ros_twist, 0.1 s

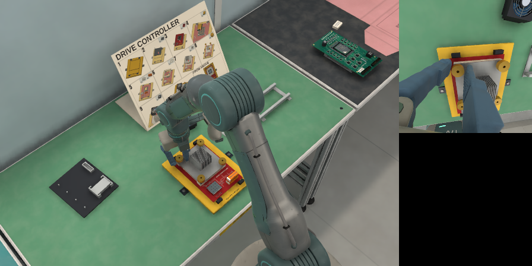R 547 -76 51, -2 -10 -99, -27 -96 10, 31. Base. Camera -120 407 1273, 46 -38 -80, -63 -78 1

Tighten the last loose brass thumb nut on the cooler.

twist: {linear: {x: 0.003, y: 0.016, z: -0.002}, angular: {x: 0.01, y: 0.01, z: -0.06}}
gripper: {position: 0.000}
cmd_vel: {linear: {x: 0.000, y: 0.000}, angular: {z: 0.00}}
